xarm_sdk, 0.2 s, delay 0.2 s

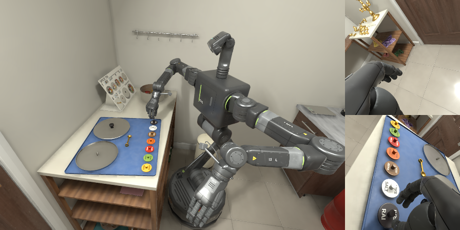R 299 -288 66, 0 0 -100, 72 69 0, 28, tips 15 25 125, 23 68 126, 6 69 125, -10 41 66, -21 39 59. L 377 452 168, 0 0 -100, -94 -34 0, 96, tips 15 12 123, 21 -106 124, 4 -106 125, -13 -107 122, -28 -104 102. Base. Camera 620 681 747, -37 -75 -55, -91 41 5
right.set_servo_cartesian([299.1, -288.0, 66.0, 179.9, 0.3, 134.0])
right.set_gripper_position(252)
right.move_thumb(14.8, 25.1, 124.6)
right.move_index(23.4, 68.4, 125.5)
right.move_middle(6.2, 68.7, 125.3)
right.move_ring(-9.9, 40.5, 65.9)
right.move_little(-21.0, 39.5, 59.2)
left.set_servo_cartesian([376.7, 452.2, 167.7, -180.0, -0.2, -70.3])
left.set_gripper_position(850)
left.move_thumb(15.1, 12.0, 123.1)
left.move_index(21.1, -105.7, 124.2)
left.move_middle(4.0, -106.2, 125.3)
left.move_ring(-12.5, -106.9, 121.6)
left.move_little(-28.1, -104.4, 102.2)
base.move(0.0, 0.0, 0.0)

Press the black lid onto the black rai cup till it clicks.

right.set_servo_cartesian([300.5, -286.1, 34.2, 179.7, 0.0, 134.0])
right.set_gripper_position(255)
right.move_thumb(14.7, 25.3, 124.5)
right.move_index(23.3, 68.9, 125.5)
right.move_middle(6.2, 68.9, 125.4)
right.move_ring(-10.0, 40.5, 66.1)
right.move_little(-21.4, 39.6, 58.7)
left.set_servo_cartesian([376.6, 452.3, 167.7, -180.0, -0.2, -70.3])
